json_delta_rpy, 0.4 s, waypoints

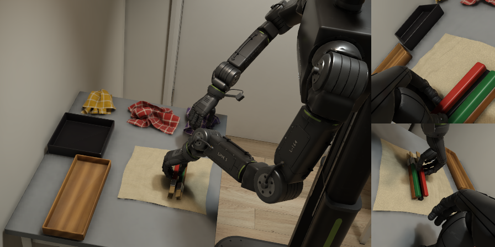R 350 -165 92, 0 0 -100, 64 77 0, 39, tips 12 13 104, 18 65 106, 3 65 105, -11 66 102, -23 67 92. L 414 28 36, -6 2 -100, -99 15 6, 12, tips 13 -24 105, 18 -49 105, 4 -48 105, -10 -45 102, -24 -45 91. Base. Camera 336 1093 1111, 5 -78 -63, -98 -15 11

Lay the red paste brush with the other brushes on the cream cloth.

{"right": {"position": {"x": -0.1, "y": -0.1, "z": 0.1}, "thumb": {"thumb_x": 0.1, "thumb_y": -0.2, "thumb_z": 0.0}, "index": {"index_x": 0.0, "index_y": 0.2, "index_z": 0.0}, "middle": {"middle_x": 0.0, "middle_y": 0.1, "middle_z": 0.0}, "ring": {"ring_x": 0.0, "ring_y": 0.2, "ring_z": 0.0}, "little": {"little_x": 0.1, "little_y": -0.6, "little_z": 0.0}}, "left": {"position": {"x": -0.6, "y": 0.3, "z": -1.4}, "grip": 0.18, "thumb": {"thumb_x": 0.0, "thumb_y": 1.0, "thumb_z": 0.0}, "index": {"index_x": 0.1, "index_y": -1.8, "index_z": 0.1}, "middle": {"middle_x": 0.0, "middle_y": -1.6, "middle_z": 0.2}, "ring": {"ring_x": -0.2, "ring_y": -1.8, "ring_z": 0.1}, "little": {"little_x": 0.0, "little_y": -1.5, "little_z": 0.0}}, "base": {"forward": 0.0, "left": 0.1, "turn_left": 0.0}}
